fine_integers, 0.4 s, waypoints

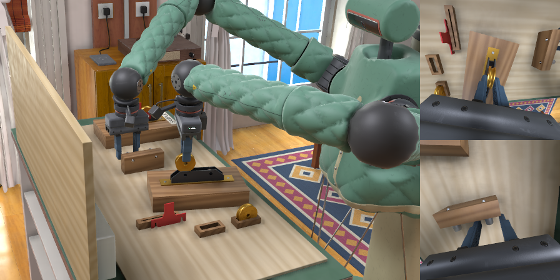R 803 14 51, 0 0 -100, 96 28 0, 39. L 666 204 134, 1 -10 -99, 3 -99 10, 14. Camera 856 1443 740, -18 -89 -41, -98 18 5
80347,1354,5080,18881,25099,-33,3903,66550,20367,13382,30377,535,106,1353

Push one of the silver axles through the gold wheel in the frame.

80372,1358,5021,18880,25086,11,100,66560,19855,10874,31450,568,117,2
